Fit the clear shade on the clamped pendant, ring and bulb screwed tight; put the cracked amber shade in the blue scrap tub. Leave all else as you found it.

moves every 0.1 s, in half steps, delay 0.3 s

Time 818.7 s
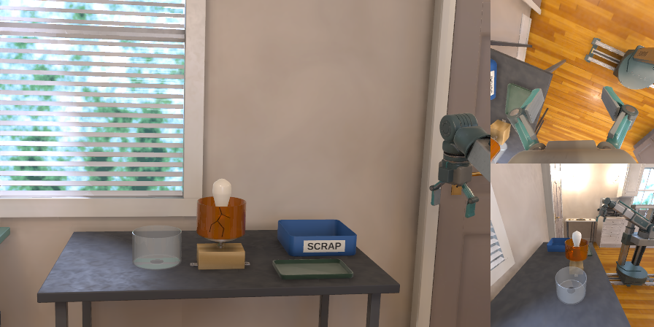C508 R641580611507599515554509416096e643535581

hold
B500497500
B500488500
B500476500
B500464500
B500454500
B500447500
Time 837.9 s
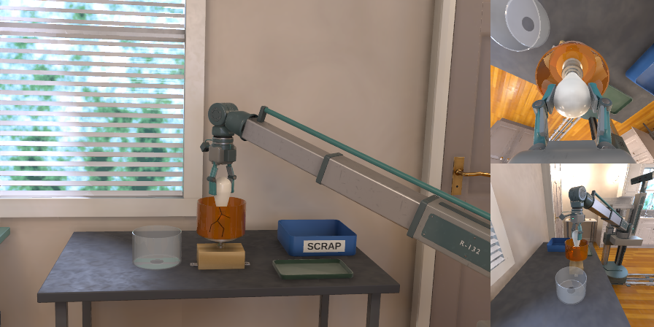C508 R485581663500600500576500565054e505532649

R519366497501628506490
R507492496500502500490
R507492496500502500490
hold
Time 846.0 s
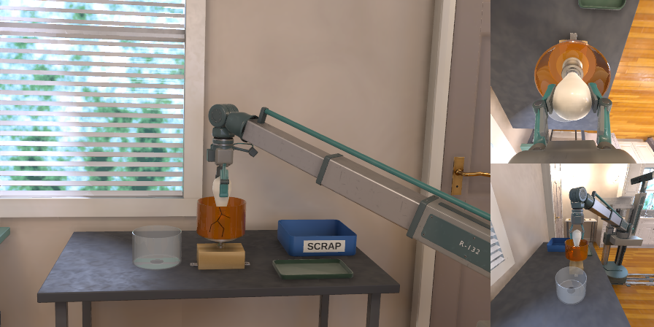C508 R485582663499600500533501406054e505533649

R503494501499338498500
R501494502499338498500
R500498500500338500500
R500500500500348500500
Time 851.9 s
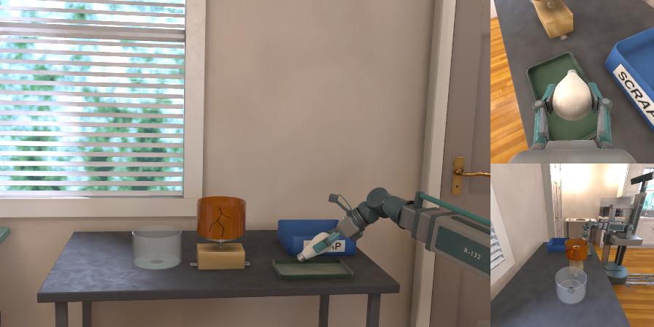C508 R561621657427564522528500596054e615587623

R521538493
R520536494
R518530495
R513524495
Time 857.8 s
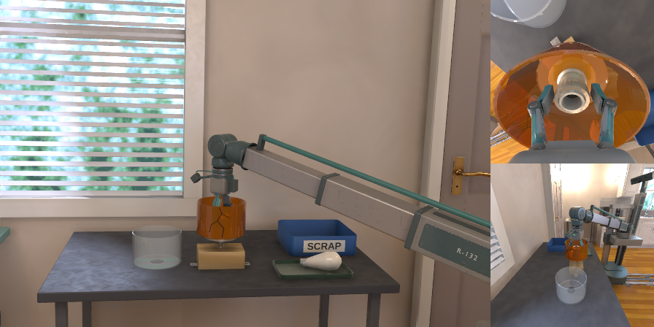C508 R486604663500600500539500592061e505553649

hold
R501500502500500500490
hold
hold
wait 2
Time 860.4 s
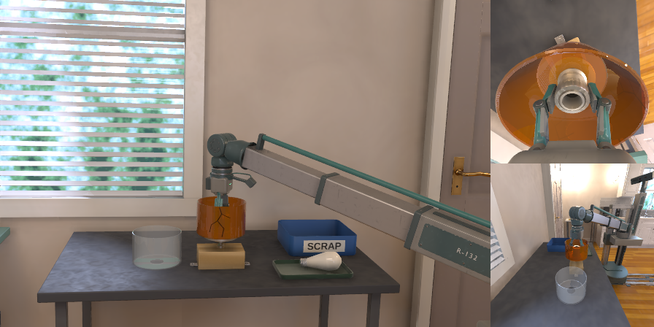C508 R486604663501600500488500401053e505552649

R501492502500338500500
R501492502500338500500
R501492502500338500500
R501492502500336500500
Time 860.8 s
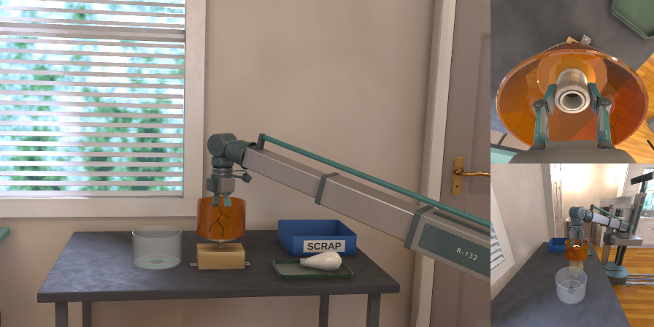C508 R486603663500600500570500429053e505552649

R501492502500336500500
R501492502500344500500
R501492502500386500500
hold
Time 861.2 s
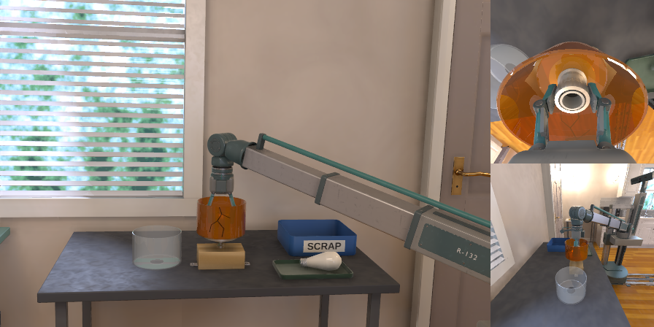C508 R486603663500600500600500510053e505552649

R501492502500472500500
hold
hold
hold
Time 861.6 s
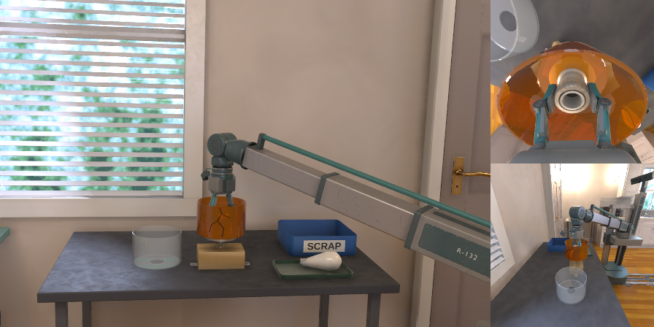C508 R486603663500600500577500563053e505552648

hold
R501494502501500502510
hold
hold
hold
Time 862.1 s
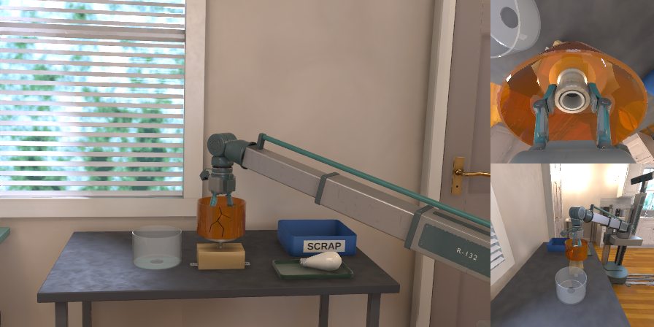C508 R486603663500600500576500565053e505552649

R499500498500526500500
R499500498500574500500
R500502500500618500500
R500504500500644500500
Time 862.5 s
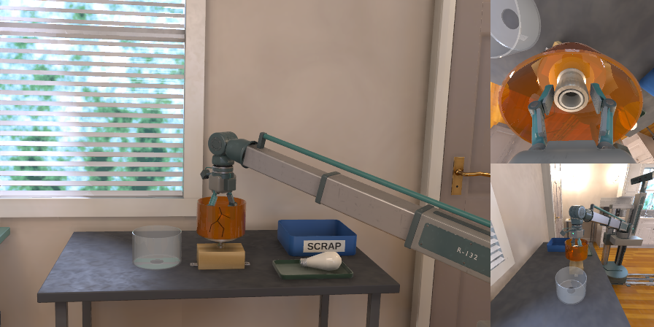C508 R486603663500600500576500565063e506552649

R500504500500656500500
R500504500500660500500
R500502500500662500500
R500502500500662500500
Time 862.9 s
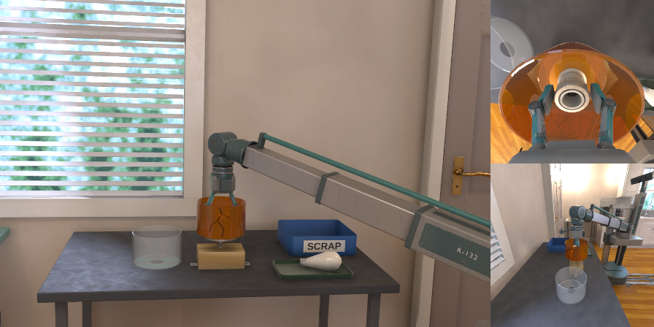C508 R486603663500600500598500519063e505552648

R500500500500662500500
R500500500500662500500
R500500500500662500500
R500500500500662500500
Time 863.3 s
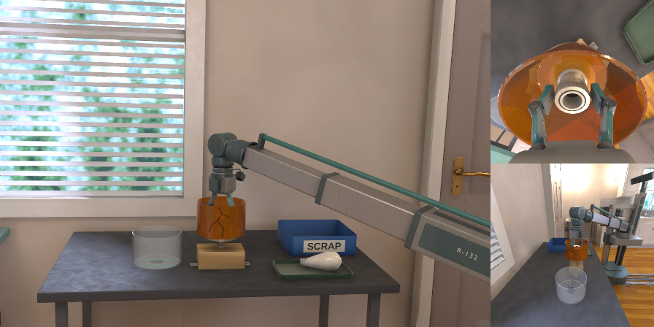C508 R486603663500600500577500436063e505552648

R500500500500660500500
R500500500500660500500
R500500500500662500500
R500500500500662500500
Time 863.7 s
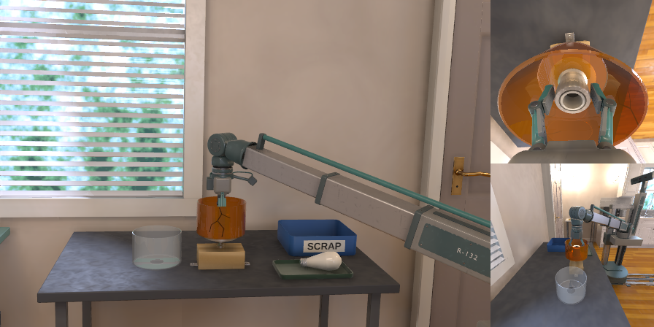C508 R486603663500600500498500400063e505552649

R500500500500662500500
R500500500500662500500
R500500500500662500500
R500500500500662500500
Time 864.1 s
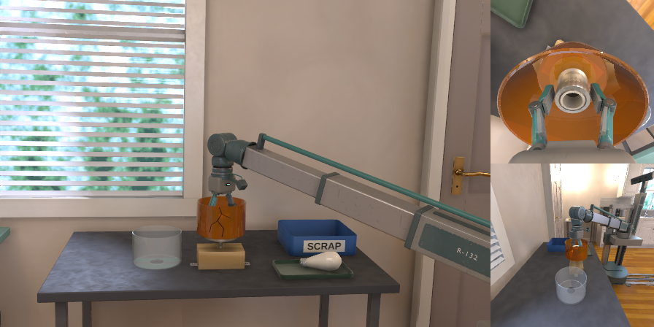C508 R486603663500600500421500439063e505552649

R500500500501662502500
R500500500501662502500
R500500500500662500500
R500500500500662500500
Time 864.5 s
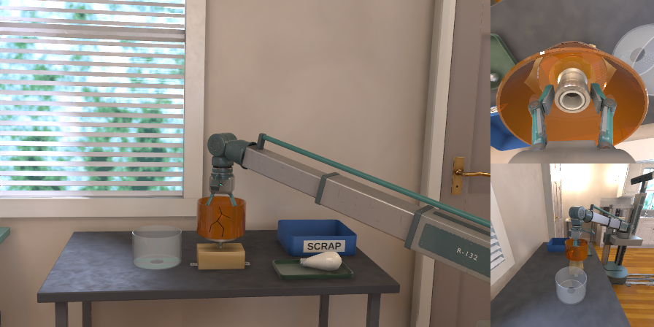C508 R486603663500600500403500524063e505552649

R500500500500662500500
R500500500500660500500
R500500500500634500500
R500500500500586500500
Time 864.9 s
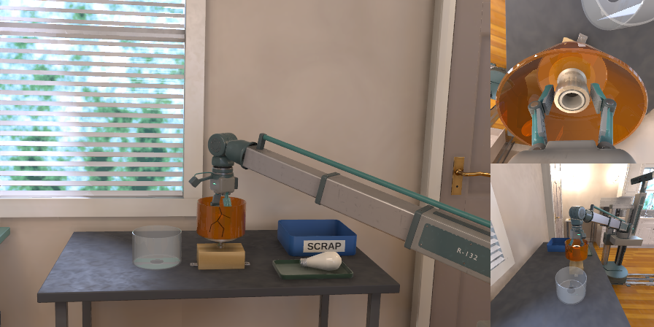C508 R486603663500600500459500591063e505552649

R500500500500544500483
hold
hold
hold
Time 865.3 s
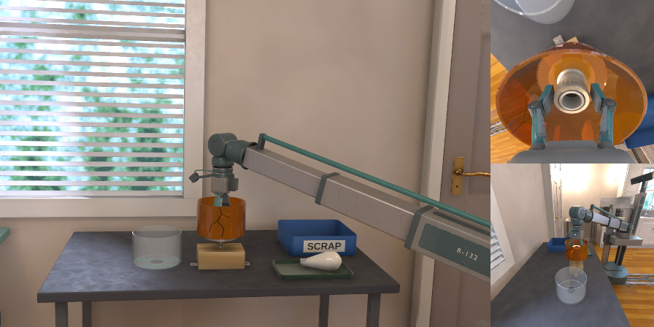C508 R486603663500600500533500595063e505552649

hold
hold
hold
R501500502500500500490
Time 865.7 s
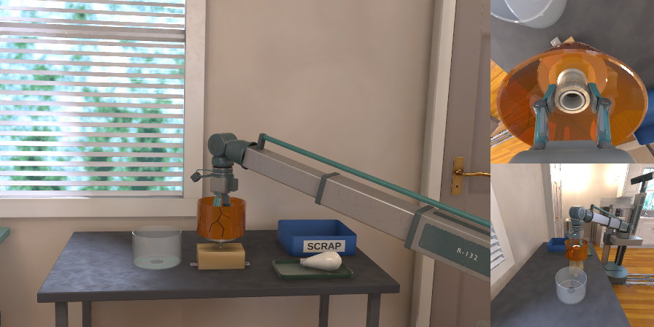C508 R486603663500600500540500592053e505552649

hold
hold
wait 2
R501498502500450500500
R501496502500400500500
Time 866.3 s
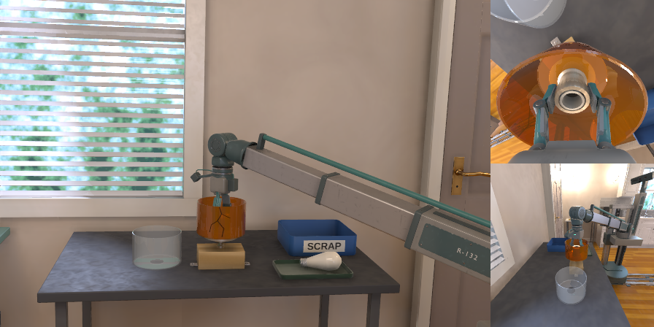C508 R486603663500600500540500592053e505552649

R501494502500360500500
R501492502500344500500
R501492502500340500500
R501492502500338500500
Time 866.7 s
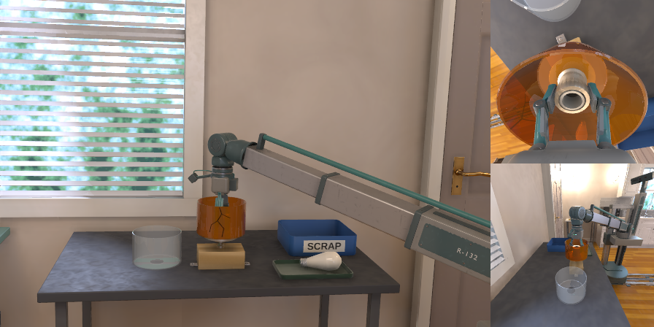C508 R486603663500600500510500599053e505552649

R501492502500338500500
R501492502500336500500
R501492502500336500500
R501492502500336500500
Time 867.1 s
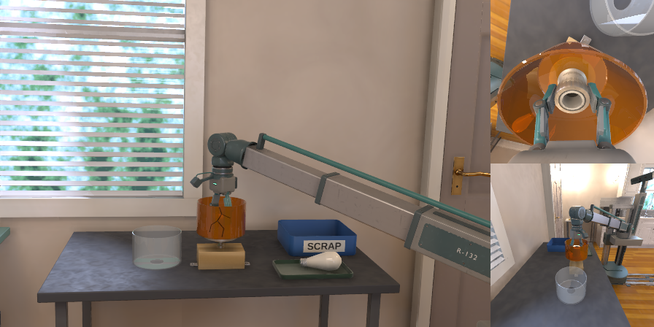C508 R486603663500600500430500571053e505552649

R501492502500338500500
R501492502500338500500
R501492502500338500500
R501492502500336500500
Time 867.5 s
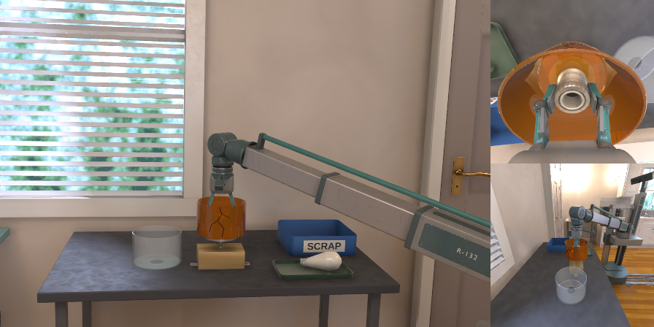C508 R486603663500600500401500490053e505552649

R501492502500336500500
R501492502498336501500
R501492502498336501500
R501492502498336501500
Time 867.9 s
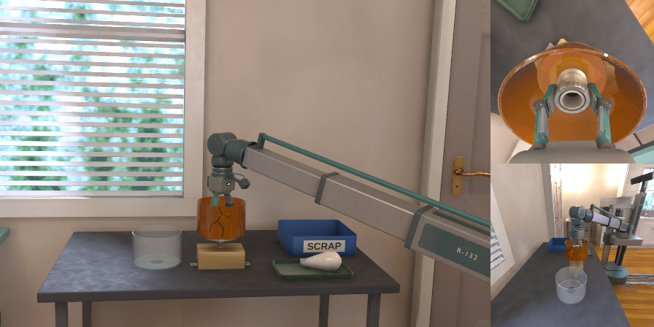C508 R486603663500600500446500416053e505552649

R501492502498338501500
R501492502500338500500
R501492502500338500500
R501492502500336500500
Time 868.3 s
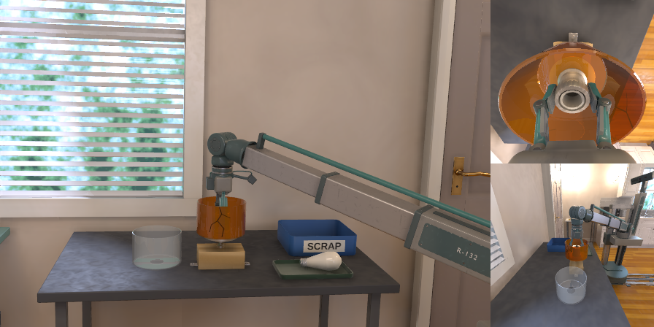C508 R486603663500600500532500405053e505552648

R501492502500336500500
R501492502500336500500
R501492502500336500500
R501492502500346500500
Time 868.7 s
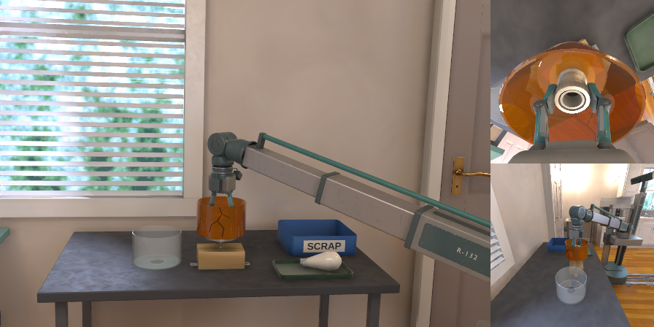C508 R486603663500600500594500466052e505552648

R501492502500386500500
hold
hold
hold
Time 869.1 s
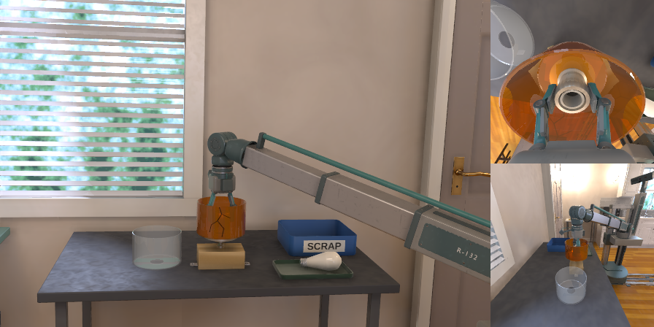C508 R486603663500600500587500550052e505552649

hold
hold
hold
R501492502500498500510
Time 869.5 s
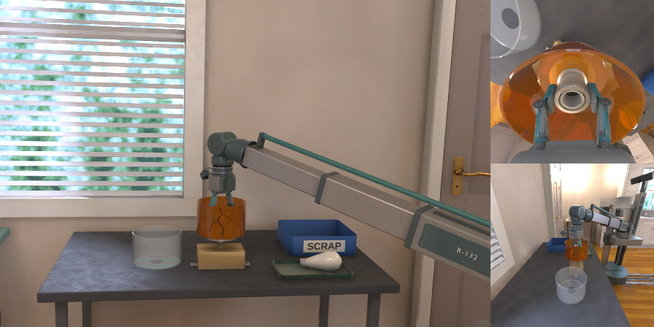C508 R486603663500600500576500565052e505552649

hold
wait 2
R499502498500500500500
hold
R500502500500528500500
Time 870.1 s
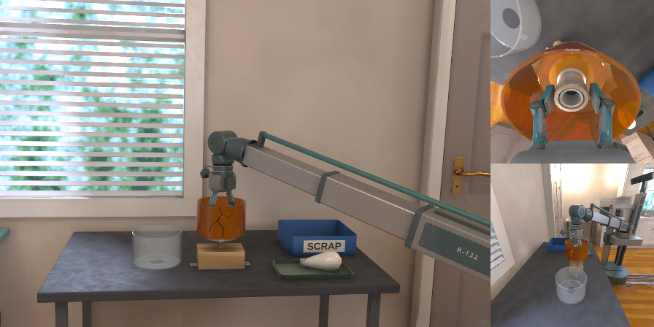C508 R486601663500600500576500566063e505551649

R500502500500574500500
R500502500500618500500
R500502500500644500500
R500504500500656500500
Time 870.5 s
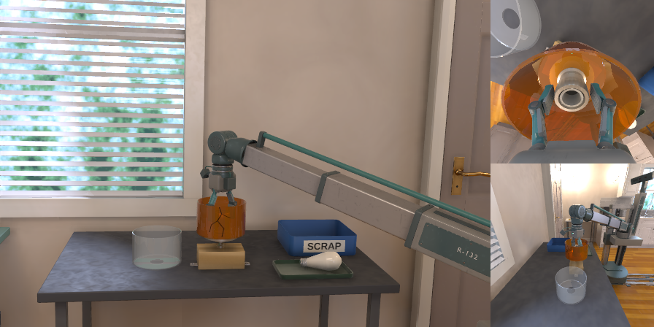C508 R486602663500600500577500563063e505551649

R500504500500660500500
R500504500500662500500
R500502500500662500500
R500500500500662500500
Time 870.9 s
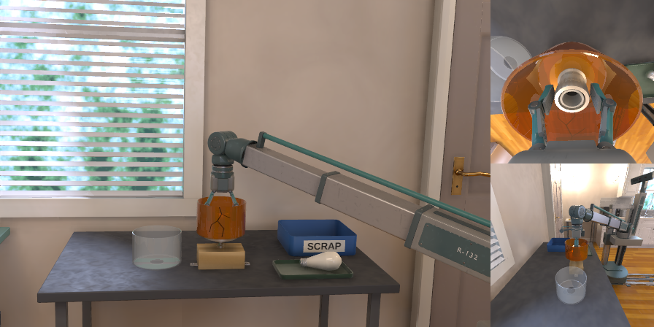C508 R486602663500600500600500498063e505551649

R500500500500662500500
R500500500500662500500
R500500500499662498500
R500500500499662498500
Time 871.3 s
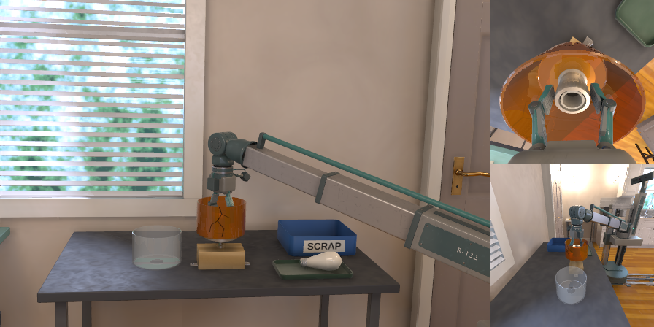C508 R486603663500600500561500420063e505552649

R500500500500662500500
R500500500500662500500
R500500500500662500500
R500500500500662500500
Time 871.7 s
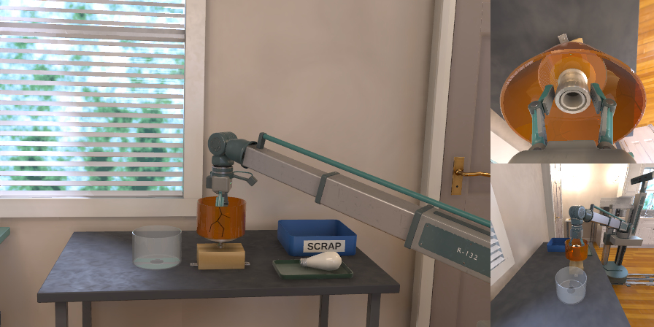C508 R486603663500600500476500403063e505552649

R500500500500662500500
R500500500500660500500
R500500500500660500500
R500500500500662500500
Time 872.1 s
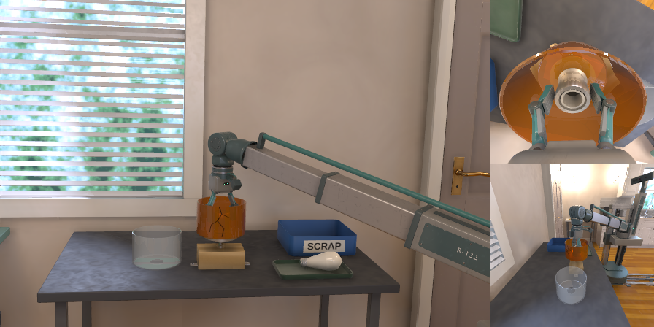C508 R486603663500600500409500459063e505552649

R500500500500662500500
R500500500500662500500
R500500500500662500500
R500500500500662500500
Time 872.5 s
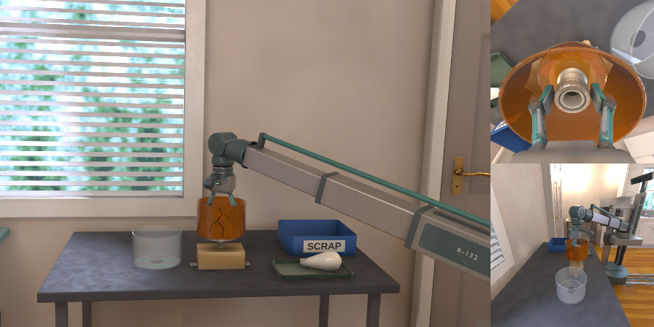C508 R486603663500600500411500545063e505552649

R500498500500662500500
R500498500500634500500
R500500500500586500500
R500500500500542500483
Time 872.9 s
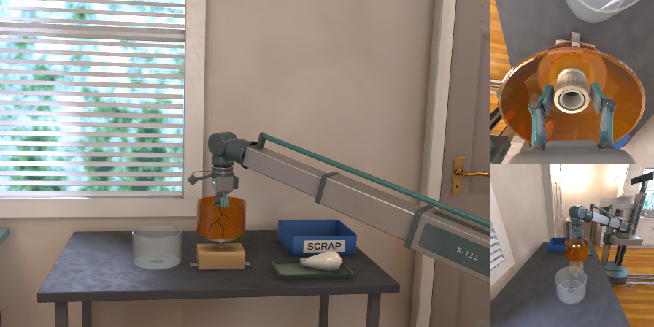C508 R486603663500600500480500598063e505552649

R500500500500516500500
R500500500
hold
hold
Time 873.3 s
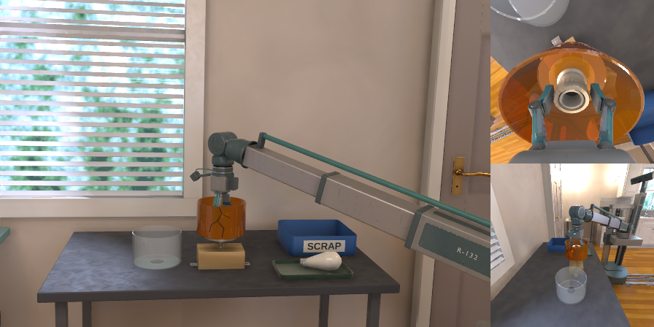C508 R486603663500600500537500593062e505552649

hold
hold
R501500502500500500490
hold
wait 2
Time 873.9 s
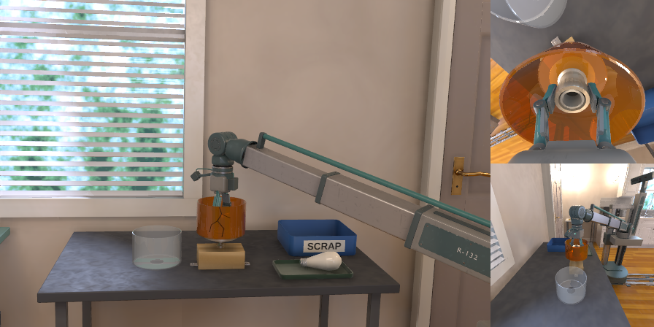C508 R486603663500600500539500592052e505552649

hold
R501498502500450500500
R501496502500400500500
R501494502500362500500
R501492502500346500500
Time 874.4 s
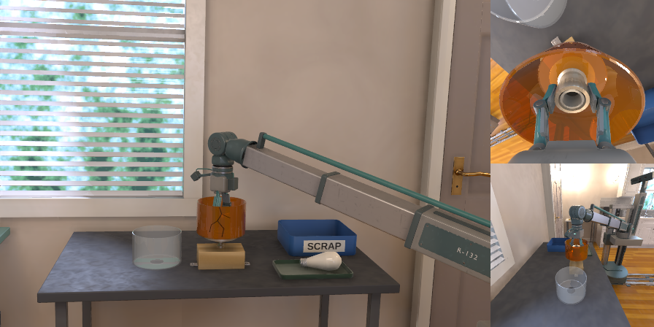C508 R486603663500600500538500592052e505552649

R501492502500340500500
R501492502500338500500
R501492502500336500500
R501492502500336500500
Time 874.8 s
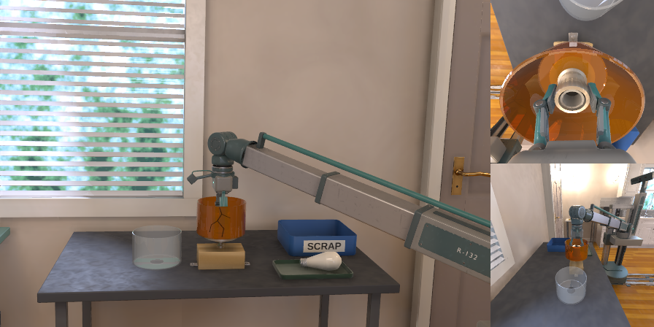C508 R486602663500600500468500595052e505551649

R501492502500336500500
R501492502500338500500
R501492502500338500500
R501492502500336500500
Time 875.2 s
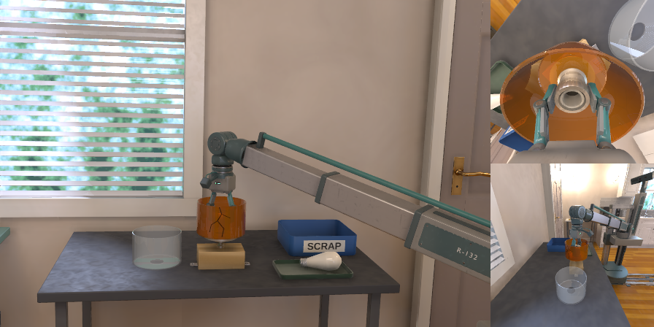C508 R486602663500600500406500534052e505551649

R501492502500336500500
R501492502500336500500
R501492502498336501500
R501492502498336501500
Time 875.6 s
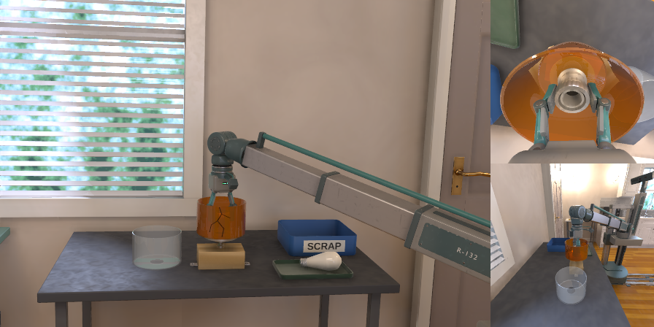C508 R486602663500600500415500448052e505551649

R501492502498338501500
R501492502498338501500
R501492502500338500500
R501492502500336500500
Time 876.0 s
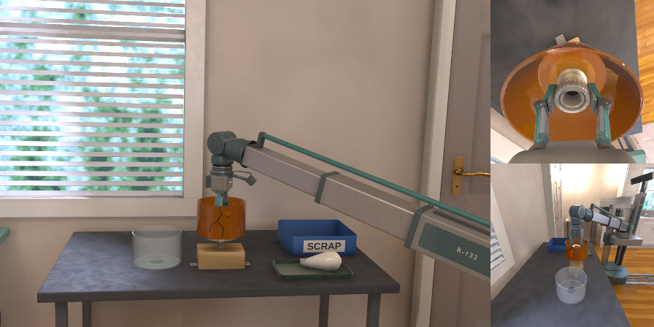C508 R486602663500600500488500401052e505551649

R501492502500336500500
R501492502500336500500
R501492502500336500500
R501492502500336500500
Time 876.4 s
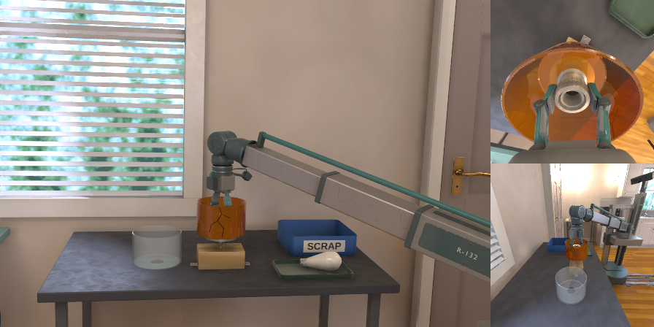C508 R486602663500600500570500428052e505551649

R501492502500336500500
R501492502500346500500
R501492502500386500500
hold
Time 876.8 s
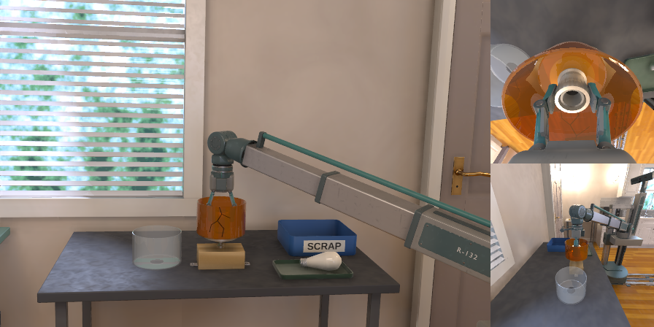C508 R486602663500600500599500510052e505551648

hold
hold
hold
hold
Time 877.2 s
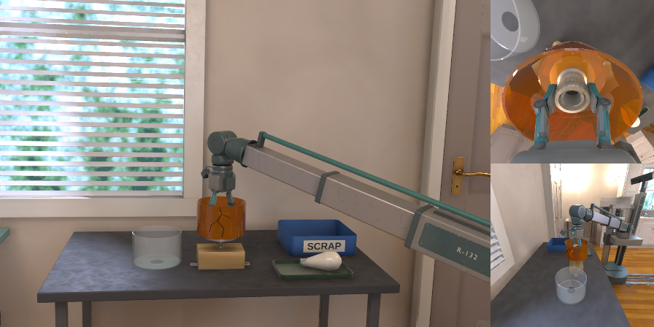C508 R486602663500600500577500563052e505551648

hold
R501494502500498500511
hold
hold
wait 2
